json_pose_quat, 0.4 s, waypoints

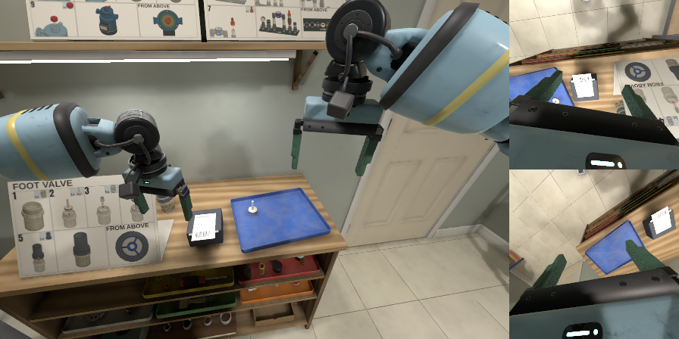R 495 -57 418, 0 0 -100, 0 100 0, 110. L 449 299 270, 0 0 -100, 0 100 0, 110. Base. Head 11 33. Camera 156 18 613, 82 17 -54, 20 -98 0
{"right": {"position": [0.495, -0.057, 0.418], "rotation": [0.000, 0.000, -1.000, 0.000], "gripper": 0.110}, "left": {"position": [0.449, 0.299, 0.270], "rotation": [0.000, 0.001, -1.000, 0.000], "gripper": 0.110}, "base": [0.000, 0.000, 0.000], "head": [0.198, 0.573]}

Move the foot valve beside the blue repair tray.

{"right": {"position": [0.495, -0.057, 0.419]}, "base": [0.009, 0.011, -0.023]}
